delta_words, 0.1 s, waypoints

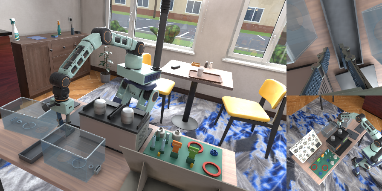R -342 636 800, 0 100 0, -93 0 37, 28. Base. Camera 691, 5 44 90, 99 -11 0

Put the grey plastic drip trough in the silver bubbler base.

R down 22 tipaway 0
